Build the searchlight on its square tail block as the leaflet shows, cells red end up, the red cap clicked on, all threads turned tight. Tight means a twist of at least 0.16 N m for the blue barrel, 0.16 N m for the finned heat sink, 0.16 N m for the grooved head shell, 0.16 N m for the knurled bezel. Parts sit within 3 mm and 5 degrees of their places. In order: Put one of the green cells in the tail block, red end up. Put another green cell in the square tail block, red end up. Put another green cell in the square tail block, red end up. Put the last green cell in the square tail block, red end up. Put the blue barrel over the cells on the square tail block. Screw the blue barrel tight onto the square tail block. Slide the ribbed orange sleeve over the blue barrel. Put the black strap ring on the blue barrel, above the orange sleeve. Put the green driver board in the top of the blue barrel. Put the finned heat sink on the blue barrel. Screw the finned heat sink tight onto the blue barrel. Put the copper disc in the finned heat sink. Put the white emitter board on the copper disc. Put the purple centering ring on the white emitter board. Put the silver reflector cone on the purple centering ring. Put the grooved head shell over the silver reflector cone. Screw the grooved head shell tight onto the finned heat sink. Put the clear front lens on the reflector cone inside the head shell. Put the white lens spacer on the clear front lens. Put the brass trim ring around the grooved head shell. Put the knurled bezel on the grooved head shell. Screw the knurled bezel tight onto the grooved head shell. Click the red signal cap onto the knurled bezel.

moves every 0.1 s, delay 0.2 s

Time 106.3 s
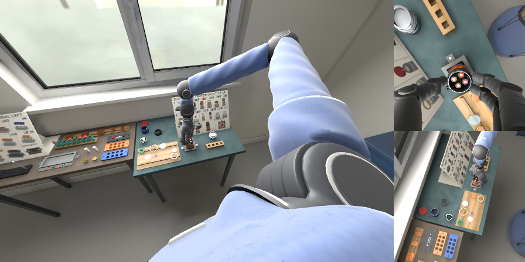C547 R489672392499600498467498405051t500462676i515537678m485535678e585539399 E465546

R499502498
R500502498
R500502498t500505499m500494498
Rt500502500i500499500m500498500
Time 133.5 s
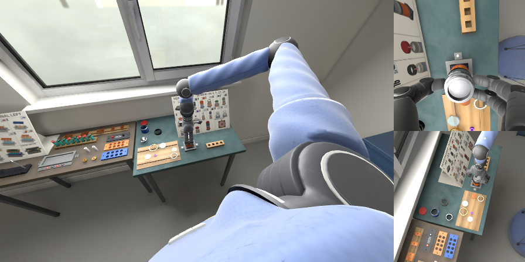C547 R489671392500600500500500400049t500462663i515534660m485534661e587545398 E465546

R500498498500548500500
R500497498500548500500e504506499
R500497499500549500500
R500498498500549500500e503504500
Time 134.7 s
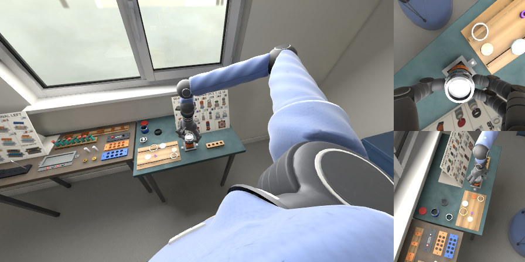C547 R489671391500600500415500553049t500462663i515534661m485534661e589551398 E465546

R499498498500529500500t500506498i500496499m500496499
R500497498501515500500t500502499i500499500m500499500
R500495499501501500500t500499500i500501501m500501501
R500496499500486500500t500497504i500502504m500502504e498487500
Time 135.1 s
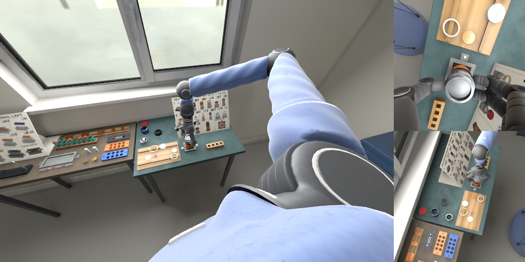C547 R489672391500600500457500590049t500462663i515534661m485534660e589553398 E465546

R500496499500473500500t500497506i500503506m500503506e497482500
R500497499500461500500t500497506i500503506m500503506e498486500
R500498499500454500500t500497503
R500499500500452500500t500496501i500501502m500501502e500496500
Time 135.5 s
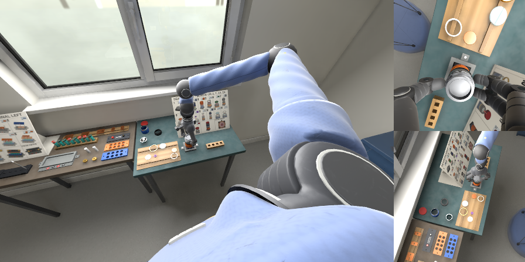C547 R489670391500600500443500582056t500459667i515537665m485537665e588547398 E465546

R500500500500452500500t500500498m500501501
R499498500500451500500t500502497e500496500
R500498499500451500500
R500498499500451500500e498494500
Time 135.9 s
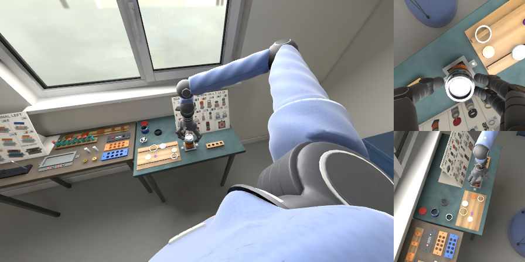C547 R489670391500600500404500528062t500456670i515540669m485540669e588545398 E465546

R500499499500451500500
R499498500501451500500
R500499500501452500500e498496500
R499498499500452500500
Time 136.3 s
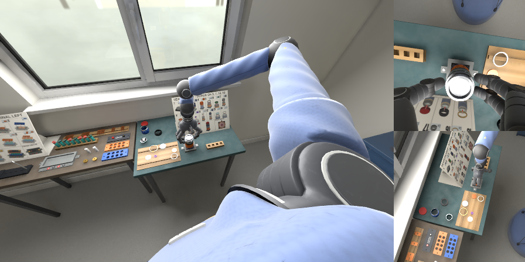C547 R489671391500600500409500459059t500458668i515540669m485540669e587544399 E465546

R498498499500452500500
R499499499500453500500
R500498499500453500500
R500498498500452500500
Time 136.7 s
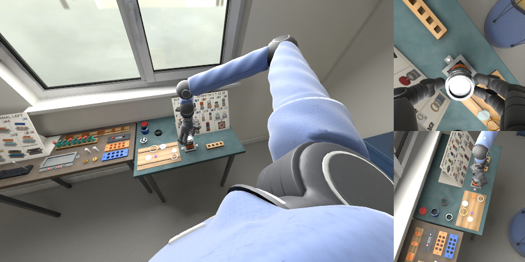C547 R489672392500600500458500409059t500458668i515540669m485540669e586543399 E465546

R499499498501451500500
R499499498501451500500
R499498498500451500500e499496499
R500498499500451500500
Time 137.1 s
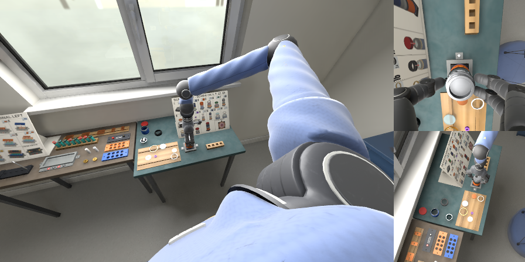C547 R488672392500600500526500403059t500458668i515540669m485540669e586542399 E465546

R499498499500451500500
R499498498500452500500e498495501
R499499498500451500500
R500498498500451500500i500501500
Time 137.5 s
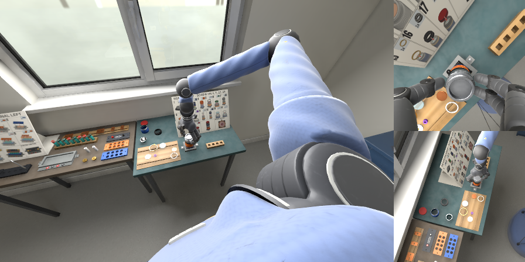C547 R488669392500600500583500444059t500458668i515540669m485540669e585538399 E465546

R501500498500452500500e499496499
R500498498500459500500
R500498498501468500500t500501498i500498496m500498496
R500499498500481500500t500505493i500495493m500495493
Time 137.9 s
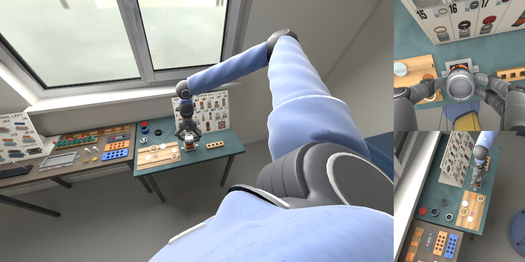C547 R488671391500600500599500511059t500458668i515540669m485540669e584537399 E465546

R500501499500493500500i500495492m500496492
Rt500503495i500495495m500498498
Rt500501502i500500501
Rt500502505i500498502m500497501
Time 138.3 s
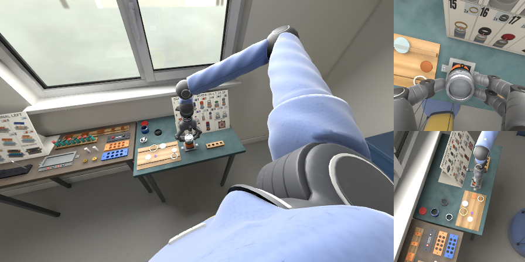C547 R488671391500600500591500541052t500462662i515536663m485536663e583536399 E465546

Rt500506504i500495501m500494500
Rt500507501i500493499m500493499
Rt500508497i500492495m500492495
R500500499500505500500t500508495m500492495
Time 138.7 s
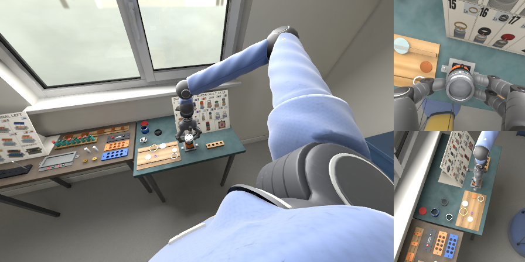C547 R488671391500600500591500541051t500463665i515536663m485536663e583536399 E465546

R500500499500517500500t500508495i500493496
R500499499500530500500i500494498e501503500
R499498499500540499500i500495498m500494498
R499498499500546499500
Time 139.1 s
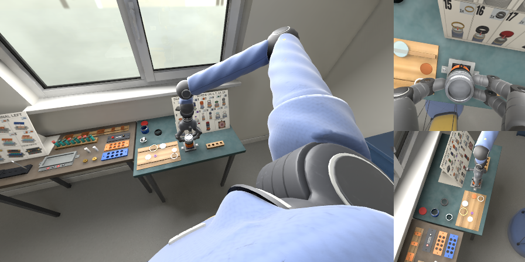C547 R488671391500600500595500531049t500463664i515534661m485534661e584537399 E465546

R499498499501548500500e504508500
R500498500501549500500
R500498499500549500500e504506499
R499498499500549500500
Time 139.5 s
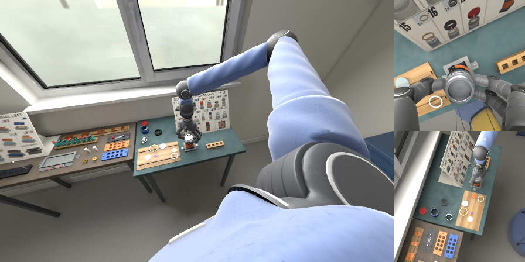C547 R488672391500600500595500469049t500463663i515534661m485535661e584539399 E465546

R499497499500549500500
R499498499500549500500e504506500
R500498500500549500500
R500498499500549500500e504505499
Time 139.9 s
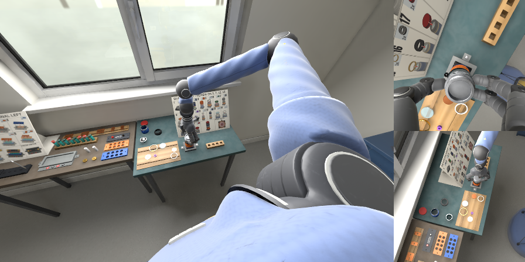C547 R488671391500600500551500414049t500463663i515534661m485535661e585541399 E465546

R501499499500548500500
R500498499500548500500
R500498499500549500500e502504500
R500498498500549500500t500509496i500495499
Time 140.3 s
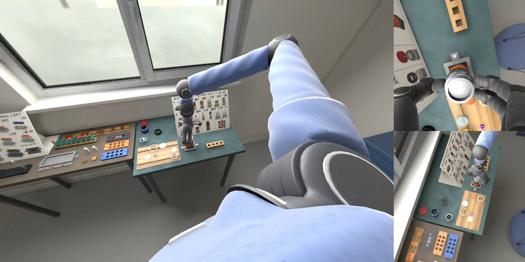C547 R489670392500600500483500401049t500463663i515534661m485535661e587542399 E465546

R500498498500549500500
R501499498500549500500e503507499
R500498499500549500500
R500498498500549500500
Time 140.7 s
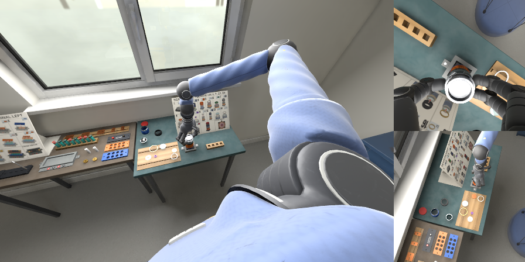C547 R489672391500600500423500437049t500463663i515535661m485535661e588546399 E465546

R500498498500548500500e502505499
R499498498500548500500
R499497498500549500500
R500498498500549500500e503506499
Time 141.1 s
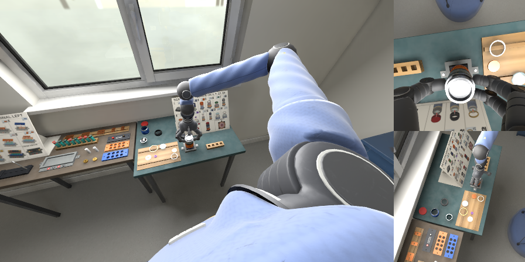C547 R489672391500600500400500502049t500463663i515535661m485535661e588548398 E465546

R500498498500549500500
R499498498500547500500
R499498498500540500500
R499497498500529500500t500506498i500496500m500496500
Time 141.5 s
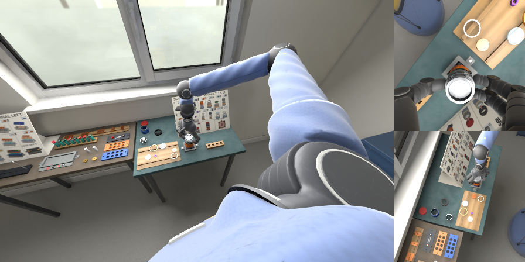C547 R489671391500600500426500567049t500463663i515535661m485535661e589549398 E465546

R500496498500515500500t500502500i500499500m500499500
R500495499500501499500t500499500i500501501m500501501e501495501
R500496499500486499500t500497504i500502504m500502504e499493500
R500497499500473500500t500497505i500501504m500501504e500495500
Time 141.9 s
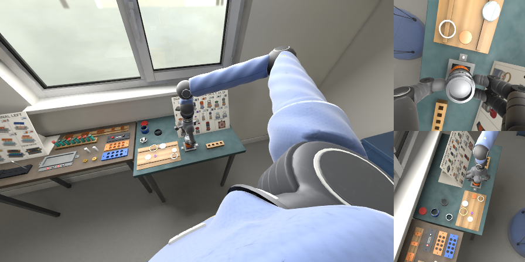C547 R489671391500600500461500592050t500463663i515535662m485536662e589551398 E465546

R501499499500461500500t500496506i500503505m500503505
R500497500500454500500t500498503m500502504
R500501499500452500500e500498499
R499498499500451500500t500500498i500501501
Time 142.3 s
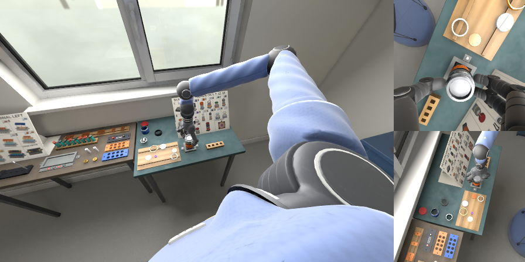C547 R489672391500600500432500573057t500459669i515538666m485538666e589551398 E465546

R500497499500451500500
R500497500500451500500t500500498e499493500
R500499500500451500500
R499499500500451500500
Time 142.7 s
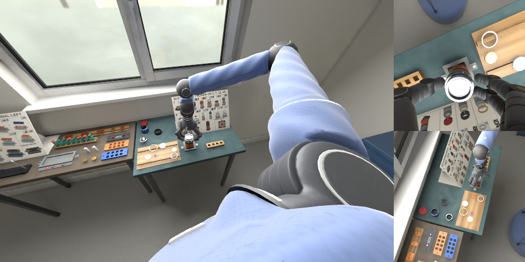C547 R489670391500600500401500511060t500458669i515540668m485540669e589547398 E465546

R499499499500452500500
R499498499501451500500e499496500
R499498499501451500500
R499498499500452500500e498496500
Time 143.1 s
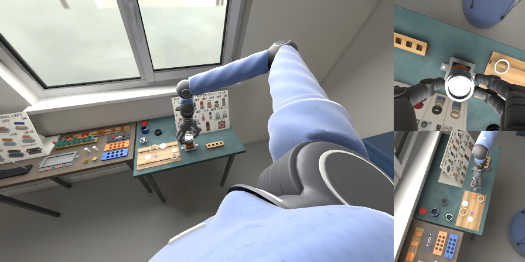C547 R489671392500600499418500443060t500458668i515540669m485540669e588546398 E465546

R499499499500452500500
R499499499500451500500e500495500
R500499499500451500500
R499497499500451500500e499494500
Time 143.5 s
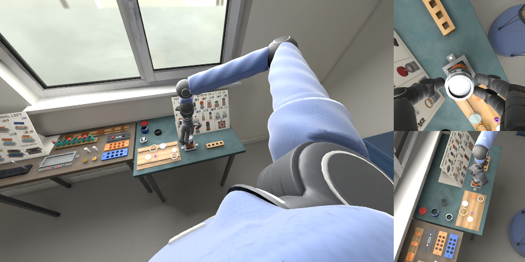C547 R488671392500600500475500403060t500458668i515540669m485540669e587543399 E465546

R500498498500451500500
R499498498501451500500
R499499498501452500500e498495500
R499498498500452500500
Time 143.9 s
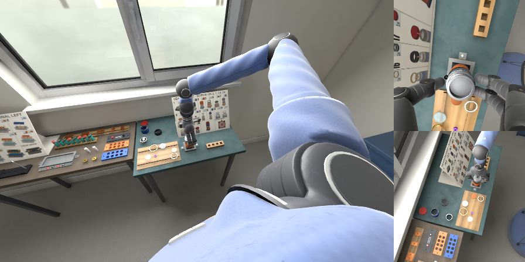C547 R488670392500600500544500410060t500458668i515540669m485540669e586541399 E465546

R499498498500451500500
R500498498500451500500e499496500
R500499498500451500500
R500499498500452500500e499494500
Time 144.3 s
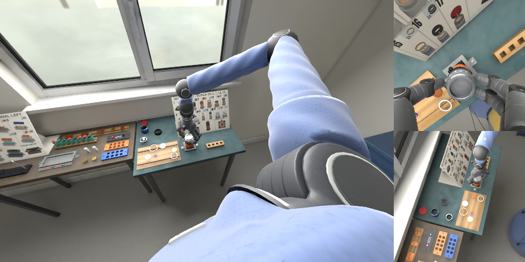C547 R488670391500600500592500461060t500458668i515540669m485540669e584538399 E465546

R501499498500459500500
R500497499500469500500t500502498i500496495m500497495
R500500498500483500500t500505493i500495493m500496493
R500502499i500495493m500496493
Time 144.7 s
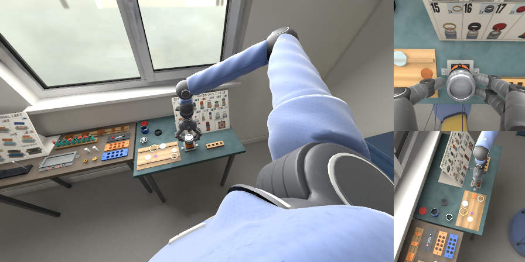C547 R488671391500600500596500527060t500458668i515540669m485540669e583536399 E465546

Rt500503495i500501501m500501501
Rt500501502i500499501m500499501
Rt500502505i500496500m500496500
Rt500505504i500492497m500492497
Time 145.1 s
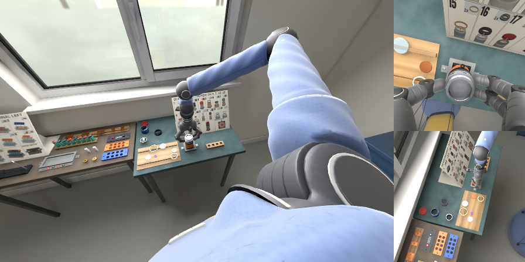C547 R488672391500600500591500541052t500462661i515537662m485537663e583537399 E465546

Rt500507501i500492497m500492497
Rt500508498i500492495m500492495
Rt500508496
R500500498t500508495
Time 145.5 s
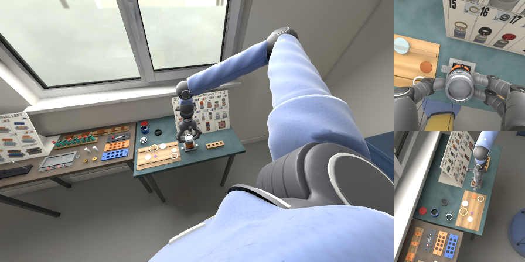C547 R488672391500600500591500541050t500463666i515535663m485535663e583537399 E465546

Ri500494498m500495498
hold
hold
R499498499500513500500
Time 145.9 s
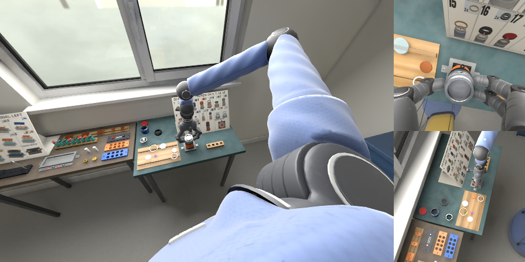C547 R488672391500600500591500541049t500463664i515534661m485534661e583537399 E465546

R499498499500526500500e501503500
R500498499500538500500
R499497499501546500500
R499498500501550500500e504507500
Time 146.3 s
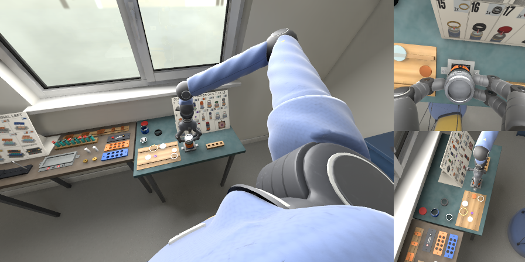C547 R488672391500600500597500523049t500463663i515534661m485534661e583538399 E465546

R499498500500550500500
R499498500500550500500e504506499
R500498499500550500500
R500497499500550500500e505507499
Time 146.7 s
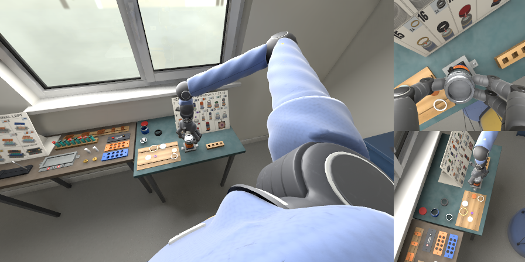C547 R488673391500600500590500456049t500463664i515534661m485534661e584540399 E465546

R500498499500550500500
R500498499500550500500e502504500
R500498499500550500500
R500498499500550500500
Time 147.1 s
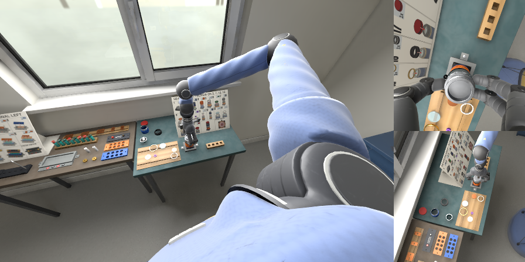C547 R488672391500600500538500407049t500463663i515534661m485535661e586542399 E465546

R501498499500550500500e504507499
R501498498500550500500
R500498498500550500500
R500498498500548500500e503505499
